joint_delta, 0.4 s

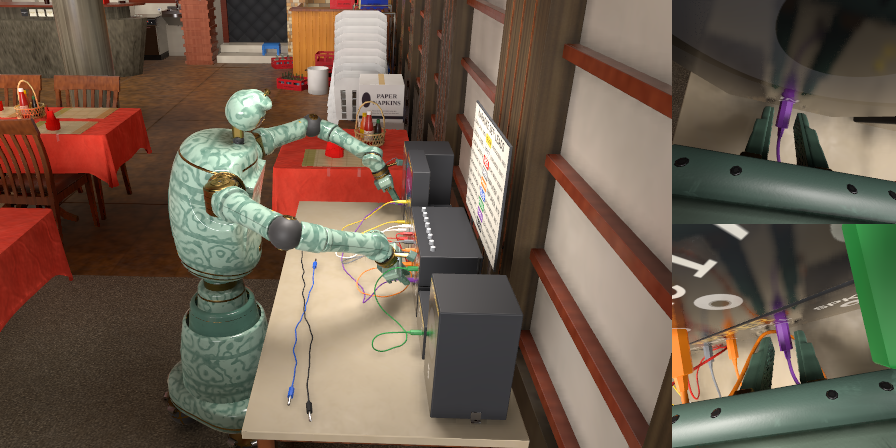R joints 104 51 -112 84 -86 35 -155, 661 -253 69, 49 42 -76, 0 -87 -48, 24. L joints 112 51 -119 84 -116 53 -152, 665 354 76, 50 0 -87, 1 -100 0, 24. Torso joints 248. Base. Camera 503 -1851 1013, -4 90 -43, 100 4 0

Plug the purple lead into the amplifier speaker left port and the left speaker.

R618596393715203531861500 L577598458728324633720500 T501 B500500500
